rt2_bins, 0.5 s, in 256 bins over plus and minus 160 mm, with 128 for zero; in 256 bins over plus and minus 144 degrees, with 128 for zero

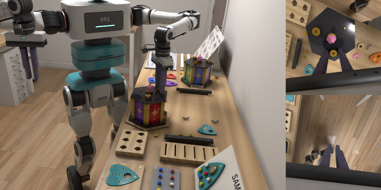R 350 -389 287, 0 0 -100, -48 -88 0, 16. L 448 140 157, 0 0 -100, -99 14 0, 34. Base. Camera 1331 -503 683, -75 47 -46, 51 86 4

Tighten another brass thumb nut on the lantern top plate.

0 128 128 128 128 128 128 224 128 128 128 128 128 126 227 128 128 128
